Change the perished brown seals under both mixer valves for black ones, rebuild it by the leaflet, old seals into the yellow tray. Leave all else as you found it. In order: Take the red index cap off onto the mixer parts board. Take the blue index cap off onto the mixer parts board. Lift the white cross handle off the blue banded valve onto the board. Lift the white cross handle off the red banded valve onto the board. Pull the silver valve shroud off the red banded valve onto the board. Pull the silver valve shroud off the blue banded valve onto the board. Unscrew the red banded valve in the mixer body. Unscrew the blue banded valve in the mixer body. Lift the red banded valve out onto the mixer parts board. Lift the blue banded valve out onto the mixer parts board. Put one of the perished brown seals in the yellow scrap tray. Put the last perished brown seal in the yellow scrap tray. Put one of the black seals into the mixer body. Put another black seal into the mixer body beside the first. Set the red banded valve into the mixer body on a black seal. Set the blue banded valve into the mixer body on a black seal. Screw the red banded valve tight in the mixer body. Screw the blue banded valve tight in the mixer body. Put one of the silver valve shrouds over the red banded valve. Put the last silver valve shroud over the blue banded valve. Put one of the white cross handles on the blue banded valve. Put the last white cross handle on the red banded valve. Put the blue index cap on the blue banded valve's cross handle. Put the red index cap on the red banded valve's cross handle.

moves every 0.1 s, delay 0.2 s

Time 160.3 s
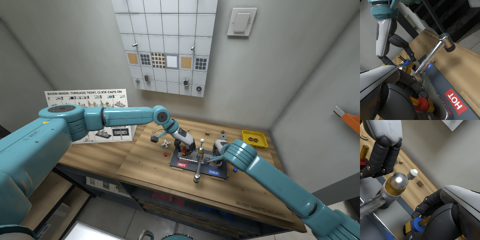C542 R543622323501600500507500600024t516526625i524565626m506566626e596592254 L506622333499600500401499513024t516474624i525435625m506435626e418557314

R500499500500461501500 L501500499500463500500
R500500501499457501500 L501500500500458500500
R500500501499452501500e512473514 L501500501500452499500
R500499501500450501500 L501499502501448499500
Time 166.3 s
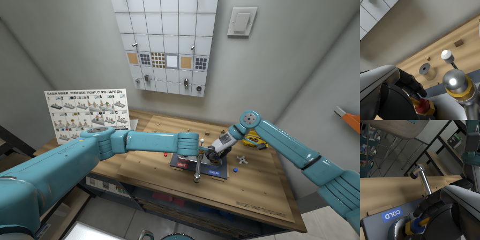C542 R543622323499600500403499476033t515523624i524571625m506571625e597573270 L506622333501600500518500402033t515477624i524429625m506430625e437576310

Rt500505500i500496500m500496500 Lt500497500i500504500m500504500
Rt500506500i500495500m500495500 Lt500495500i500505500m500505500
Ri500495500m500495500 Li500505500m500505500
Rt500505500i500494500m500495500 Lt500496500i500506500m500505500
Rt500499500i500495500m500495500 Lt500496500i500505500m500505500
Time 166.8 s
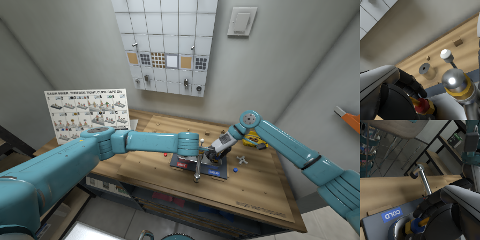C542 R543622323500600500403500477027t515526625i524568626m506568625e597573270 L506622333500600500518500402028t515475624i524432626m506432626e437576310

Rt500499500i500494500m500495500 Li500506500m500506500
Ri500494500m500500499 Lt499500500i500501500m500502500
Rt500508498i500498499m500498499 Lt500493498i499504499m500504498
Rt501515496i499496498m500496498 Lt501486496i499507497m500507496
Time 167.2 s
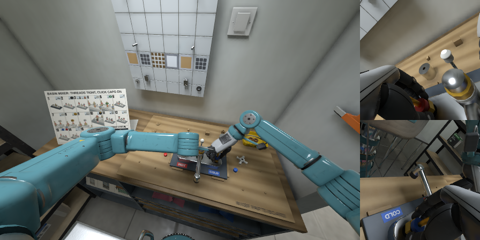C542 R543622323500600500403500477021t515527625i524563626m506563626e597573270 L506622333500600500518500402020t515472624i524437626m506437626e437576310

Rt501515496m500495498 Lt502482494i499509496m499509495
R500500500500507500500t501512497i499495498 L500500500500507500500i499508497
R500500500500527499500t501512497i499494498m500494498 L500500500500528500500i499508498e475488503
R500500500500545499500 L500500500500546500500t501488497i499506499m500506498
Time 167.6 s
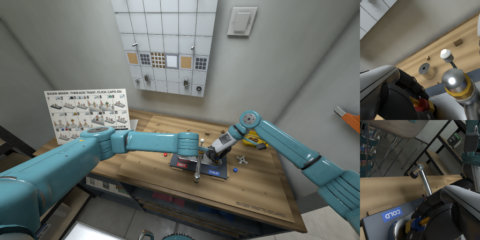C542 R543622323500600500403500478018t515530624i524562625m506563625e597573270 L506622333500600500517500401017t515470624i524439625m506438625e437576310

R501500500501552500500t501513496 L500499500500553500500t500487497m501507498
R500500499501553501500t502515496i498493498m499493497e518512470 L500500500500554500500t500485496i498507498m501508498e459475499
R500501499500554501500t502517495i498492498m499492497e505521473 L499501500500555500500t500483495i498509497m500509497
R500500500500553501500t503517495m499491497 L499501499499555500500i498508497e479467504
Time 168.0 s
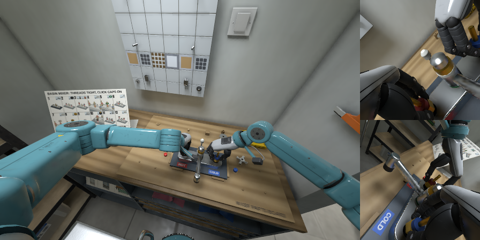C542 R543622323501600500409501540018t515530624i524562625m507563625e606576260 L506622333499600500453500412017t516470624i524439625m506438625e423570311

R500500500501547500500 L499501500499548499500
R500500500501540500500i499491497 L499501501499540499500
R500500500500537500500 L499500501500536500500
R500501500500536500500 L500501501500535500500
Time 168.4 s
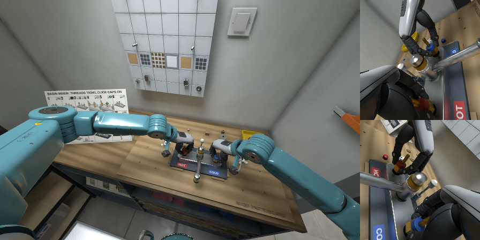C542 R543622323500600500458500591017t515530624i524562626m506563625e606585252 L506622332500600500406500466016t516470624i524439625m506438625e414558312

R500500500500535499500 L500501501500536500500
R500500500499536499500 L500500501500537500500e518519501
R500501501499543500500 L500501501499544500500
R500501500500548500500t502514496i498493498m500494497 L500501501499549500500t499486496i499507498m500507497
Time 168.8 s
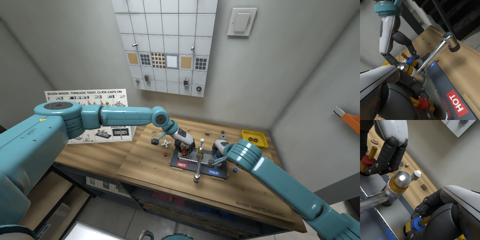C542 R543622323500600500509500600016t515530624i525562625m506562625e597592252 L506622333500600501402500518016t516470624i524439625m506438625e418555314

R500500500500535499500t501505499i499498499m500498499 L500500500499535500500t500495499i499503499m500503499
R500500500499512499500t500499500i500501500m500501500 L500500500500512500500t500501500i500499500m500499500
R500500500499483499500i500501500m500501500 L500500500500483500500t500501500
R500501500500460499500t500499500i500502500m500502500e538490490 L500501500500459501500t500502500i500498500m500498500
